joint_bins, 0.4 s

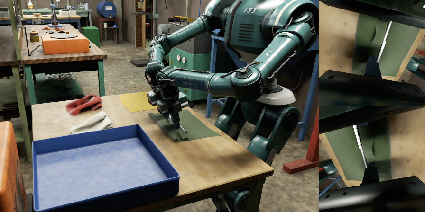R joints 61 21 -84 88 77 -91 -25, 394 -61 29, -25 -1 -97, 97 1 -25, 0. L joints 61 19 -83 86 75 -91 -24, 398 46 30, -24 0 -97, -97 1 24, 0. Torso joints 434. Base. Camera 873 958 518, -37 -85 -37, -92 40 2

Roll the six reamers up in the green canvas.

128 128 128 129 128 128 129 0 128 128 128 130 128 128 129 0 128 128 128 128
